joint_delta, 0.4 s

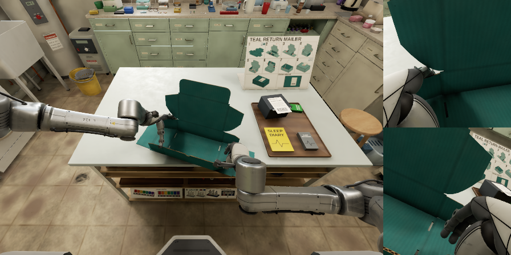R joints 27 47 -77 135 -10 -93 112, 461 -144 852, 19 19 -96, 93 -36 11, 42, tips 14 21 134, 25 79 135, 6 79 135, -11 79 132. L joints 66 55 -97 109 47 -27 91, 587 95 848, -31 -44 -84, -95 22 24, 104, tips 6 40 114, 25 -142 112, 7 -143 113, -11 -144 108. Torso joints 758. Base. Head 0 50. Camera 129 0 1453, 64 0 -77, 0 -100 0

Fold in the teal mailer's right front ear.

R592426585429787479464497t500503500i500499500m500500500r500499500 L470500520497449501516499t500494505i500500500m500501500r500500500 T498 B500500500
